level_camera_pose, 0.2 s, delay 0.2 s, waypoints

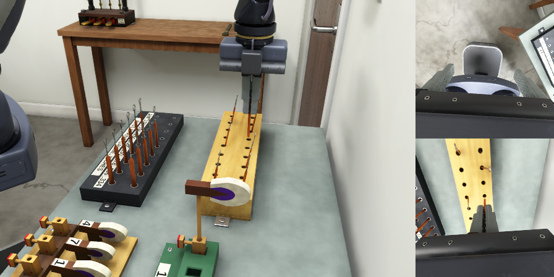R 79 282 614, 0 100 0, 98 0 -18, 3. L -317 132 962, 0 100 0, 63 0 -78, 110. Camera 417, 0 50 87, 100 0 0
R520571403500600500598500482003 L421533490500600500563500422110

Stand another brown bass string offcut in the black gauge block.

R518559404500600500598500483000 L421533490500600500563500423110
